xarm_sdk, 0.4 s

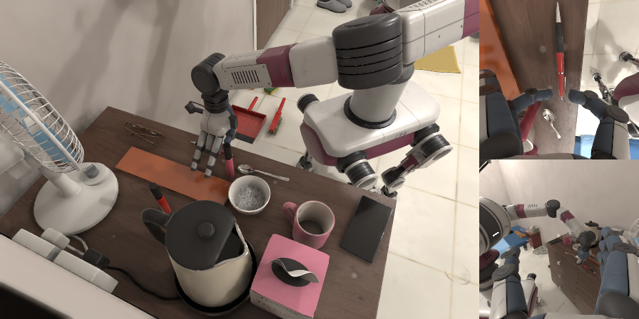R 512 -203 409, -5 100 -7, 100 5 4, 126, tips 0 -75 145, 23 74 147, 0 74 147, -23 74 147. L 662 127 23, 4 12 -99, -79 -61 -11, 22, tips 0 23 128, 23 -99 133, 0 -17 129, -23 -100 131. Camera 764 627 676, -17 -56 -81, -93 35 -5
right.set_servo_cartesian([512.3, -203.4, 409.1, 148.4, -85.3, 124.6])
right.set_gripper_position(850)
right.move_thumb(0.0, -75.3, 145.1)
right.move_index(23.0, 73.6, 146.7)
right.move_middle(0.0, 73.6, 146.7)
right.move_ring(-23.0, 73.6, 146.7)
left.set_servo_cartesian([661.8, 127.4, 23.1, -173.9, 3.9, -52.1])
left.set_gripper_position(147)
left.move_thumb(0.0, 22.8, 128.1)
left.move_index(23.0, -98.8, 132.5)
left.move_middle(0.0, -16.7, 128.8)
left.move_ring(-23.0, -100.5, 131.2)

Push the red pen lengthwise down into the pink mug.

right.set_servo_cartesian([512.2, -203.3, 409.3, 148.5, -85.3, 124.5])
left.set_servo_cartesian([659.7, 127.8, 12.5, -174.2, 4.3, -52.1])
left.set_gripper_position(162)
left.move_thumb(0.0, 21.3, 128.9)
left.move_index(23.0, -103.2, 129.4)
left.move_middle(0.0, -20.4, 130.2)
left.move_ring(-23.0, -103.0, 128.7)
